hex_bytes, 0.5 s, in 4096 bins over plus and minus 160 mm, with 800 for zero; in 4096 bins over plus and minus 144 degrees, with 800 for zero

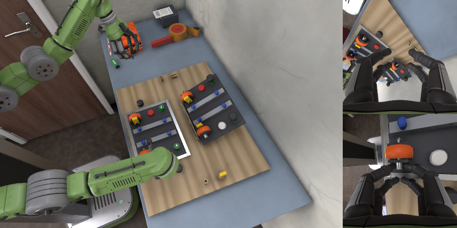R -158 804 216, -34 91 23, 91 26 32, 16, tips 18 -16 146, 18 16 146, -18 9 145, -18 -9 145. L -225 607 657, 29 95 -12, 38 0 92, 36, tips 18 26 146, 18 -26 147, -18 -26 146, -18 26 147. Base. Camera 856, -7 87 49, 100 8 0

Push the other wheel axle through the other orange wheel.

8027FC809800800800C3A8037F48048008418028008538078007BD7FD800800800800800800B6A800800800800800800800800800800800800800800800
